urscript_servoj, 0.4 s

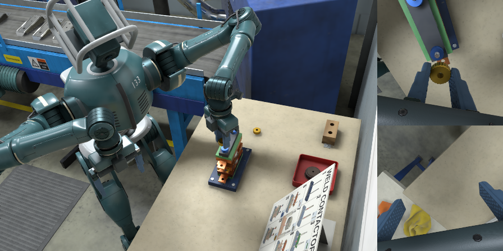R joints 127 42 -99 107 -59 97 -115, 385 -158 277, 0 0 -100, 0 100 0, 110. L joints 130 43 -117 112 -63 81 147, 404 177 200, 1 -1 -100, 100 -6 1, 28. Torso joints 367. Base. Camera 1063 -327 1076, -62 37 -69, 59 80 -11
servoj([2.2159, 0.7288, -1.7258, 1.8756, -1.0303, 1.6955, -1.9985]) # right
rq_move(0) # right
servoj([2.2720, 0.7579, -2.0425, 1.9586, -1.1045, 1.4219, 2.5647]) # left
rq_move(190) # left
set_torso([0.367])
set_base([0.000, 0.000, 0.0000])

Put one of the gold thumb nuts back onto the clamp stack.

servoj([2.2171, 0.7284, -1.7254, 1.8753, -1.0298, 1.6967, -1.9982]) # right
servoj([2.2790, 0.7910, -2.0693, 1.9918, -1.1177, 1.4168, 2.5861]) # left
rq_move(254) # left
